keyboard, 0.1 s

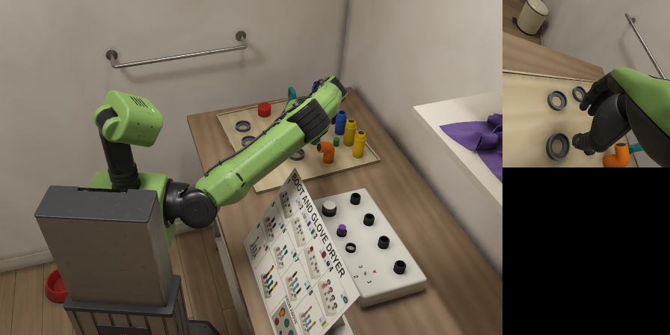R 128 1024 1331, 3 98 20, -92 -5 40, 37, tips 15 21 125, 24 73 125, 6 73 125, -10 40 66. Base. Camera 1187, -1 67 75, 100 2 0

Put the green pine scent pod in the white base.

> d14 r3 w10 e4 l1
